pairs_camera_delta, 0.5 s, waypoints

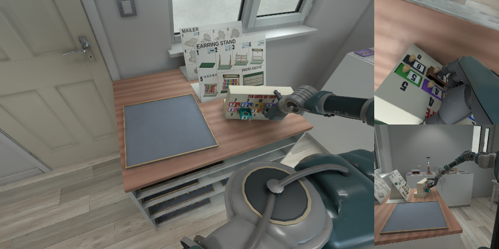R 384 -91 743, 4 -52 85, -1 85 53, 65, tips 14 -9 124, 15 98 126, 6 43 74, -10 40 65, -21 39 59. Base. Head -50 48. Camera 1422, 0 -67 -74

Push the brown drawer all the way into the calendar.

position x=+0 y=+0 z=+7 rotation rx=+4.9 ry=+0.3 rz=-0.2 grip=-17 thumb thumb_x=-1 thumb_y=+25 thumb_z=+3 index index_x=+1 index_y=-5 index_z=+1 middle middle_x=+0 middle_y=+0 middle_z=-1 ring ring_x=+0 ring_y=+0 ring_z=+0 little little_x=+0 little_y=+0 little_z=+0 | base forward=+0 left=+0 turn_left=+0.0
